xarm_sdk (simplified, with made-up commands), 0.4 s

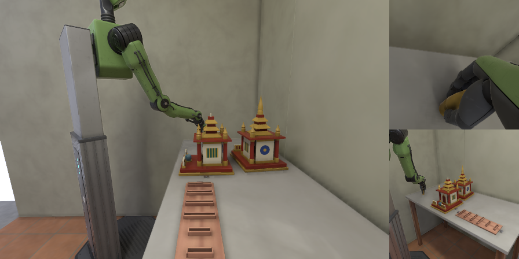R 600 -106 29, 0 0 -100, 99 11 0, 16, tips 15 32 123, 23 63 125, 6 63 125, -10 41 59. Base. Camera -277 -1004 354, 65 74 -19, 75 -66 -3
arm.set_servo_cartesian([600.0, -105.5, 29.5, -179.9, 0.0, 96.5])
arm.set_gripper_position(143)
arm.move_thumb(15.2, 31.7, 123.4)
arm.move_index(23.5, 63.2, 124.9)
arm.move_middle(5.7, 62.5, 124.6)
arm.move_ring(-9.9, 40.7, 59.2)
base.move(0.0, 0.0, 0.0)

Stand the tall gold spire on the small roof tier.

arm.set_servo_cartesian([599.9, -108.1, 75.8, -179.9, 0.0, 96.5])
arm.set_gripper_position(12)
arm.move_thumb(16.0, 42.4, 120.2)
arm.move_index(22.6, 56.9, 122.9)
arm.move_middle(5.6, 57.2, 122.6)
arm.move_ring(-9.9, 42.2, 56.3)
